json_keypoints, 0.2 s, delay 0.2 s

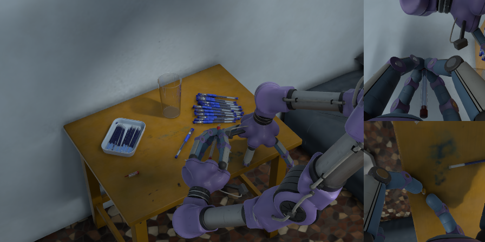R 505 -177 3, 18 4 -98, 21 -98 0, 18, tips 0 -19 163, 146 0 158, 0 18 163, -145 0 158. L 533 -11 223, 25 -94 24, -56 -35 -75, 4, tips 0 11 178, 11 0 179, 0 -12 178, -13 0 178. Camera -64 1067 1420, 41 -61 -68, -85 -53 -3
{"right": {"points": [483.1, -181.9, 121.0, 501.2, -158.6, 3.2, 509.2, -195.3, 3.2], "thumb": [0.0, -18.7, 162.5], "index": [145.9, 0.0, 157.8], "middle": [-0.3, 18.5, 162.5], "ring": [-145.1, 0.0, 157.7]}, "left": {"points": [502.0, 101.6, 194.4, 525.8, -14.9, 214.5, 539.2, -6.6, 232.3], "thumb": [0.0, 11.1, 178.1], "index": [10.7, 0.5, 178.6], "middle": [-0.3, -12.3, 177.7], "ring": [-12.5, 0.4, 177.8]}}

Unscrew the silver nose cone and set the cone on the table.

{"right": {"points": [482.5, -181.9, 136.7, 500.3, -157.6, 18.9, 508.7, -196.2, 18.8], "thumb": [0.0, -19.7, 162.5], "index": [145.8, 0.0, 158.0], "middle": [-0.3, 19.7, 162.6], "ring": [-146.1, 0.0, 157.7]}, "left": {"points": [501.9, 101.6, 194.3, 526.8, -14.2, 216.0, 538.1, -7.2, 231.0], "thumb": [-2.0, -9.3, 165.0], "index": [-19.5, 1.3, 156.4], "middle": [0.6, 14.9, 159.5], "ring": [17.7, 1.3, 156.6]}}
